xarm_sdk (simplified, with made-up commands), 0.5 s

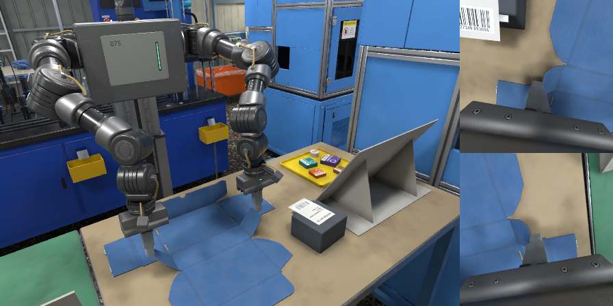R 637 -142 66, 11 -3 -99, 6 -100 4, 0. L 613 205 66, 7 4 -100, 7 -100 -3, 0. Base. Camera 1286 -211 633, -81 39 -43, 45 89 -4
right.set_servo_cartesian([636.6, -141.9, 66.5, 177.7, -6.2, 3.8])
right.set_gripper_position(0)
left.set_servo_cartesian([612.6, 204.9, 66.5, -178.1, -3.9, 4.2])
left.set_gripper_position(0)
base.move(0.0, 0.0, 0.0)

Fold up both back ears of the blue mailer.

right.set_servo_cartesian([633.5, -95.2, 71.7, 182.8, -6.0, 3.9])
left.set_servo_cartesian([615.9, 158.0, 71.7, -182.9, -3.9, 4.3])
base.move(0.2, 0.0, 0.0)
